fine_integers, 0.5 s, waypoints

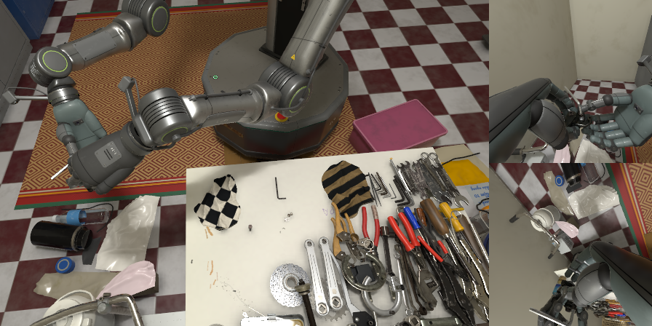R 773 13 240, 41 91 0, 1 0 -100, 18, tips 18 37 148, 25 74 149, 5 73 149, -15 75 145, -33 77 130. L 760 55 265, 10 -49 -87, -97 13 -19, 24, tips 16 -31 147, 29 -72 149, 8 -73 149, -12 -51 66, -26 -50 60. Camera 807 519 830, -40 -34 -85, -64 77 -1
77336,1292,23989,-15436,3269,-3365,1838,1794,3736,14828,2489,7370,14881,482,7338,14935,-1481,7460,14484,-3292,7674,12990,75963,5467,26451,18089,-21636,6655,2401,1581,-3103,14723,2852,-7244,14945,778,-7325,14855,-1188,-5099,6621,-2609,-4971,6022

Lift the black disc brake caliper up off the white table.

77461,1767,23925,-15450,3283,-3370,1812,1803,3760,14827,2488,7375,14880,483,7343,14932,-1482,7454,14487,-3270,7727,12989,75933,5380,26546,18057,-21626,6678,905,2181,-7003,13223,2452,-5144,14145,665,-5535,13963,-1223,-5087,6660,-2561,-4969,6026
